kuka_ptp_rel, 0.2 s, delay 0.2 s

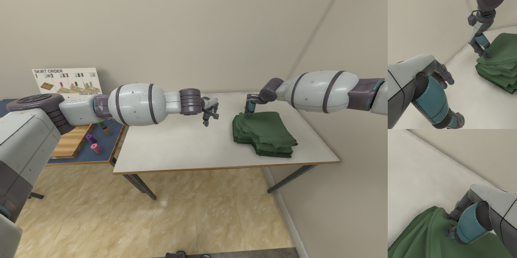R joints 116 44 -118 84 -108 43 -130, 841 -276 85, -15 -1 -99, 99 5 -15, 3, tips 22 45 153, 29 68 155, 6 68 154. L joints 95 39 -86 118 31 -64 69, 694 -25 186, 18 -12 -98, -92 34 -21, 75, tips 21 -10 153, 30 -105 155, 6 -106 154. Torso joints 482. Base. Camera 192 8 661, 65 7 -76, 11 -99 0

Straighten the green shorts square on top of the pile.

R: PTP_REL {A1 -0.01, A2 -0.03, A3 0.01, A4 0.05, A5 -0.07, A6 0.03, A7 0.10}
R: GRIP(0.0)
L: GRIP(75.2)
